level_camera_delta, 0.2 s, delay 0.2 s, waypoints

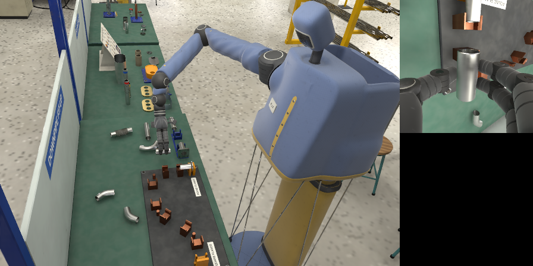R -108 1106 1288, 14 82 -56, 17 -57 -80, 26, tips 0 -24 176, 15 24 177, -15 25 177. Base. Camera 1240, 5 60 80, 100 -8 0

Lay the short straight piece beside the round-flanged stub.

R548518453498500499486t500518493i500485495m500485495 B500500500
